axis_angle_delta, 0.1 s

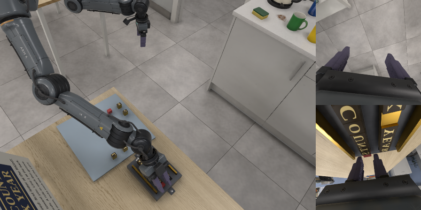R 476 -819 54, 33 -55 -77, 86 51 0, 28. L 545 18 75, 0 0 -100, 0 100 0, 94. Base. Camera 329 -1063 932, 19 56 -80, 97 -23 7

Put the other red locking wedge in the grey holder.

right position: -0.8 2.1 1.4
left position: 0.0 0.0 0.0
base: 0.0 0.0 0.0
